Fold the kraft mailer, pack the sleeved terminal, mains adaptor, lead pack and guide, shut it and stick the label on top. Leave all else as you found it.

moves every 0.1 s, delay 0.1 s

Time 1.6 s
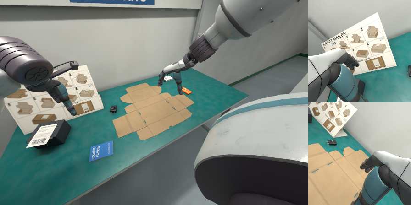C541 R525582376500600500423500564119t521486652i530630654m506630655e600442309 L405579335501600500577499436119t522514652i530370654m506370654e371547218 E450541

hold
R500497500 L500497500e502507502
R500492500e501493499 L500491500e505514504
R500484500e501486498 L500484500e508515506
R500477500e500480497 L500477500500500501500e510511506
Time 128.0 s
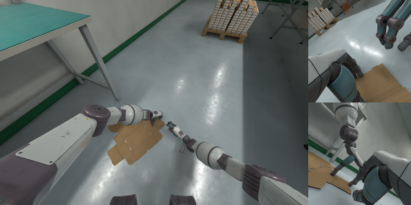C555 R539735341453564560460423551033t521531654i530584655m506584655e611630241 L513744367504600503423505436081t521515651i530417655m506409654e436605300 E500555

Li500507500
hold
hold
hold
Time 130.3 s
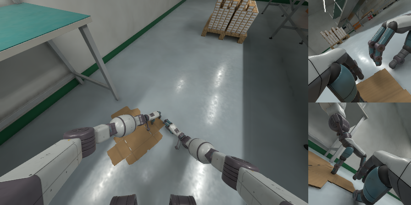C555 R531740349451562562462421548033t521531654i530584655m506584655e594635250 L512739365524595520427531439074t520515651i530425655m506416656e420621280 E500555

R501502500 Lt501496501
R500502501500500500500 Lt502497501
R496502506 Lt503497501
R492502511
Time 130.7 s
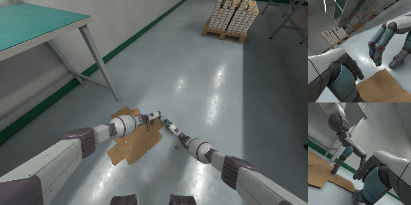C555 R531740350451562562462421548033t521532654i530584655m506584655e594635250 L512739365525595520427532439075t521515651i530425655m506416656e420621280 E500555

R489501513 Lt503497501
R487501514 Lt503497501
R486499515
R484499516t501502500
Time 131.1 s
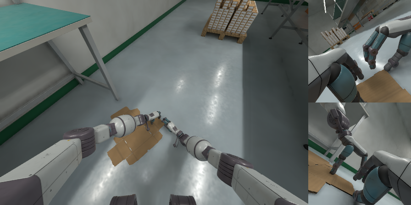C555 R528740354452562561461422549035t520530653i530584655m506584655e590635253 L512739366525595520427532440075t519516651i530425655m506416656e420621280 E500555

R488500511 Lt504497501
R491501507t505506499 Lt504497501
Rt506507499
R494502503502500502500t507509499
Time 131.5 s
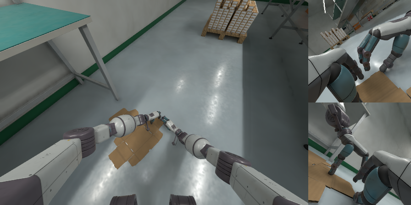C555 R526739357452563561461423550038t517526653i530584655m506584655e589634255 L512739366524595521426532440076t516517650i530425655m506416656e420621280 E500555

Rt507510499 Lt505497502
Rt508511499
R492501503t508511499
R491497501502500503500t508512499 Lt506497501
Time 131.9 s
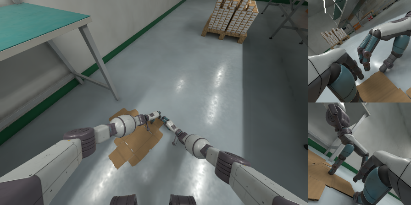C555 R526739357452563561461422549037t519527653i530584655m506584655e589634255 L512739366525595521427532440076t516516650i530425655m506416656e420621280 E500555

R490492499t508512499 Lt507495501
R492490496503500503500t509513498 Lt508496502
R493489497503500504500t511513498 Lt507497502
R493493499t512512498
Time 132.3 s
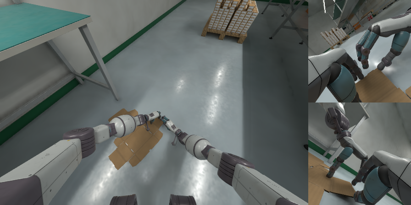C555 R525736356452561563462421547033t518531653i530584655m506584655e591634253 L512739366524595521427532440077t515517650i530425655m506416656e420621280 E500555

Lt508497501
Rt512511498 Lt509497501
Rt512511498 Li500502500
Rt513511498 Lt507497502i500493500m500493498
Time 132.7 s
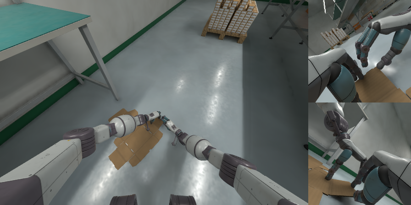C555 R525735356451560564462420546033t519531653i530584655m506584655e593634252 L512739366524595521426532440077t515518649i530425655m506416656e420621280 E500555

hold
Rt513511498 Lt506497502i499493500m500492499
Rt513511498 Lt507497501i498493499m500490500
Lt508497501i498492499m500490500
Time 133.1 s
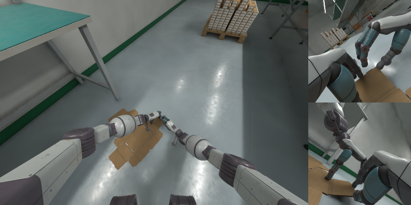C555 R525735356451560564462420546032t520532653i530584655m506584655e593634252 L512739366524595521427532440084t515518650i530419655m506408655e420621280 E500555

Rt513511498 Li500489501m500490500
Lt507497502i501486502
Li502486501
Li501490500
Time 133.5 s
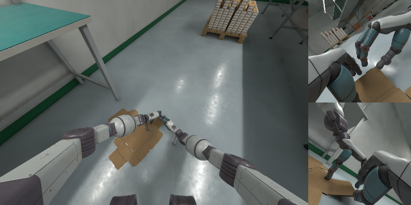C555 R525734356452560564462420546032t521532653i530584655m506584655e593634252 L512739366524595521426532440097t515518649i529404655m506397655e420621280 E500555

Rt513510498
Lt508497502
Lt509497502
Lt510498502
L501512498503499495500t511498501
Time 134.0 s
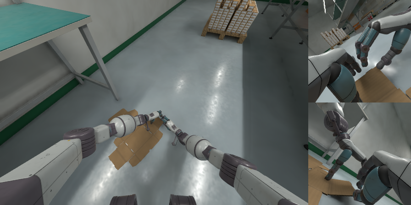C555 R525734356452560564462420546032t521532653i530584655m506584655e593634252 L512739366524595521427532440101t515518650i530397655m506397655e420621280 E500555

Rt513509499 L504516499498499500500t512498501
L507519500493500506500t514491504
Rt499500500 L508520501491500509500t511489505
Rt490493501 L507520500491499508500
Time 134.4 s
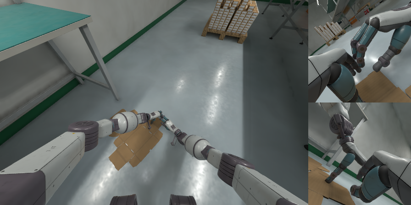C555 R523734356450559564464419546024t533540652i530584655m506584655e591635253 L512743367512599511423516438100t516518650i530397655m506397655e427613291 E500555

Rt489492501 L506518500494498505500t515490504
Rt493494501 L505513499498499500500t516490504
Lt516490504
Lt515490504
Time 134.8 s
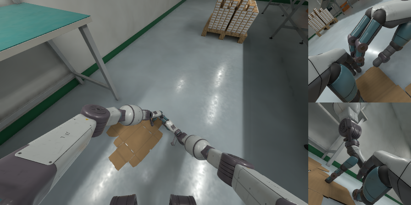C555 R523734356450558564464419546031t522533653i530584655m506584655e591635253 L512745367503600504423505437099t519516651i530397655m506397655e435605300 E500555

hold
Lt514490504i500512500m500510501
Li501507502m499507503
Lt511489504i501507502m499507502
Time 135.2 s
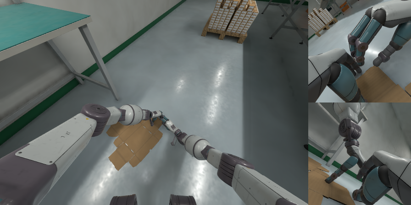C555 R523734356450558564464419546032t522532653i530584655m506584655e591635253 L512745367503600504422505437093t519515651i530403655m506401655e436605300 E500555

Lt509489504i501507501m500508501
Lt507488504i501507501m499508502
Li501507501
Lt506487504i500509500m500508501
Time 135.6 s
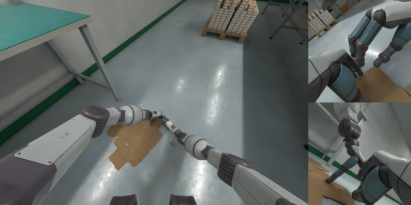C555 R523734356450558564464419546032t522532653i530584655m506584655e591635253 L512744368504600505422507437087t520517651i531411658m504407658e435606299 E500555

Li499513498m501509500
Li499515497
Lt507487504i498515496
Lt508487505i498514496
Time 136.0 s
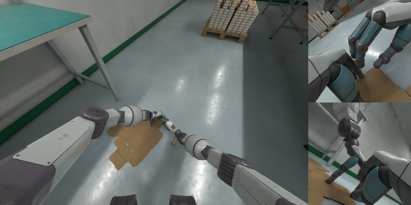C555 R523734356450558564464419546032t522532653i530584655m506584655e591635253 L513744368505600506423508437082t519518650i531421657m504410659e434607298 E500555

Lt509486505i498514496
Lt510486505
Lt511487505
Lt510487504
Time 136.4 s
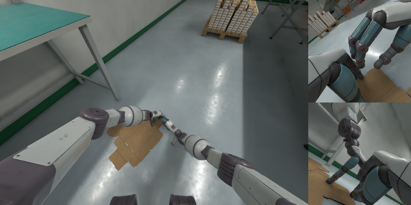C555 R523734356450558564464419546032t522532653i530584655m506584655e591635253 L513744368506600506423508437080t520519650i528424656m504412659e435608298 E500555

hold
hold
hold
hold
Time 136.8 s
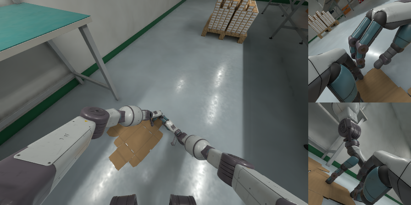C555 R523734356450558564464419546032t522532653i530584655m506584655e591635253 L513744368505600506423508437081t521519650i528424656m504412659e435607298 E500555

hold
hold
hold
hold
hold
hold
hold
hold
L500512494
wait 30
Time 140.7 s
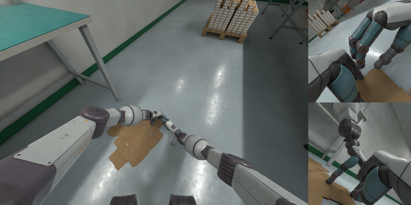C555 R523734356450558564464419546032t522532653i530584655m506584655e591635253 L513744368505600506423508437080t523519650i528424656m504412659e435607298 E500555

hold
R510504494499494499500 L497510495502500495500
R520507490498488498500 L493508497504500493500
R522510492498487498500 L492506497507499491500t502487503
R513511495498490499500 L493505496509499489500t499487503
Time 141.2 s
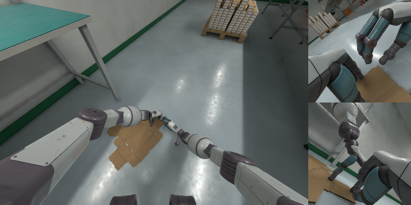C555 R528736353445560558458420543032t522532653i530584655m506584655e593633255 L512743368509599507423511437077t526517651i528424656m505417658e432608297 E500555

R506511499499494499500 L494505494509500488500t496487503
R501511502 L493506496510500489500t495488503
L494508497508500492500
R499504501 Lt495488502
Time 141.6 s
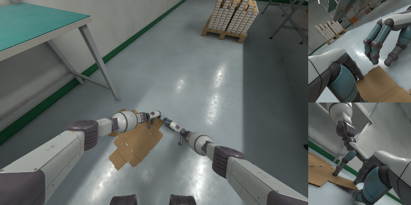C555 R530740353441561553454421540032t522532653i530584655m506584655e586633261 L511741367518597515426524437075t524515651i528422657m505417658e424616287 E500555

hold
hold
hold
hold
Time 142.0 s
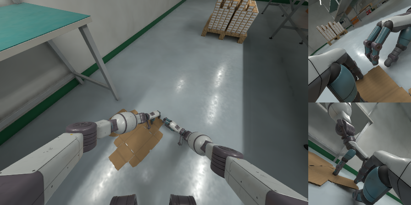C555 R530740353441561553454421541032t522532653i530584655m506584655e584633261 L511741367519597515426524437075t524514651i528421657m505416658e422617285 E500555

R501503499
hold
R500503500
hold
R500502500
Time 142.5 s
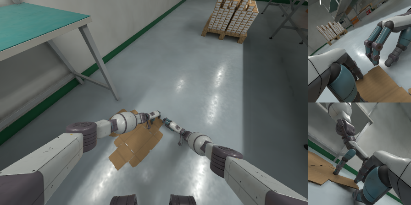C555 R530740353441561553454421541032t522532653i530584655m506584655e583633261 L511741367519597515426524437075t524514651i528421657m505416658e422617285 E500555

hold
Lt501500500i499490501m500489501
Lt502500500i499485502m500487502
Lt503500500i498485502m500486502
Lt501501500i499485501m500488501
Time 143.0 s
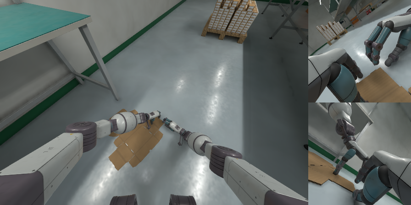C555 R530740353441561553454421541032t522532653i530584655m506584655e583633261 L511741367518597515426524437082t525513651i527414658m505408660e422617286 E500555

Lt499501500i500489500m500489500
Rt499499500 Lt497501500i500491499m499490499
Lt495500500i500492499m499492499
Li500491499
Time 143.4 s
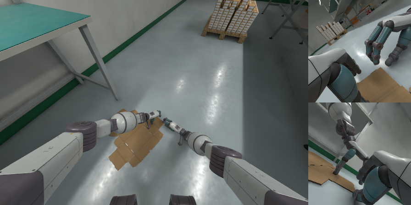C555 R530740353441561553454421541032t522532653i530584655m506584655e583633261 L510741367518597515426524437097t526514652i527398659m505393660e422616286 E500555

hold
hold
R499502501 L502515500501501500500
R497502503 L504519502497501504500
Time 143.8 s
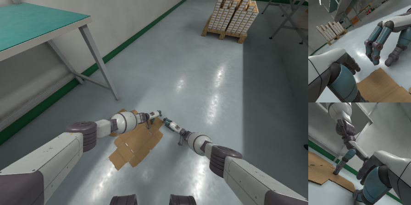C555 R530740353441561553454421541032t521532653i530584655m506584655e583633261 L511741367519597515426524437104t525514652i527389658m504389660e422617286 E500555

R496502504 L505521503495501506500
R496502503 L503520502496501506500
R497502502 L501517501499501503500t497499500
L500513499
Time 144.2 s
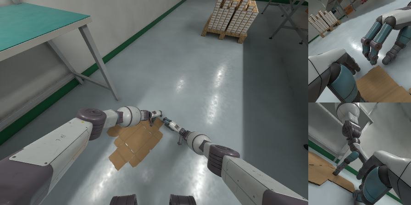C555 R529740354441561553454421541032t521532653i530584655m506584655e581633262 L512744368506600505424508435106t524515651i527389658m504389660e433607298 E500555

hold
Lm501499500
Rt501499500 Lm501500500
R498503502 Lt496498500
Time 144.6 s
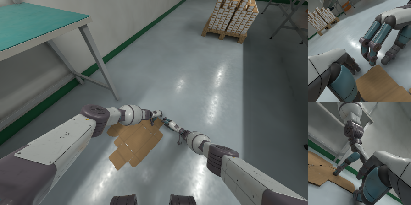C555 R529740354441561553454421541032t521532653i530584655m506584655e580633262 L512744368504600504424506435106t524515651i527389658m504389659e435606300 E500555

R496504504
R493503507
R491501508 Lm500501501
R489500508t499497501
